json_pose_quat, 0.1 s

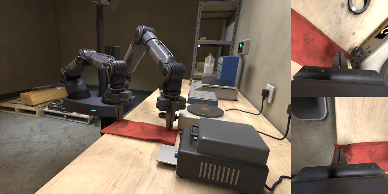R 391 352 24, 4 7 -100, -5 100 7, 2. L 391 584 25, 0 0 -100, -56 83 0, 3. Camera 1036 672 321, -92 -28 -27, -30 95 3
{"right": {"position": [0.391, 0.352, 0.024], "rotation": [0.022, -0.025, 0.999, 0.036], "gripper": 0.002}, "left": {"position": [0.391, 0.584, 0.025], "rotation": [0.001, 0.293, -0.956, -0.001], "gripper": 0.003}}

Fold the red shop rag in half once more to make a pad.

{"right": {"position": [0.389, 0.352, 0.023], "gripper": 0.000}, "left": {"position": [0.390, 0.584, 0.024], "rotation": [0.002, 0.251, -0.968, -0.001], "gripper": 0.005}}
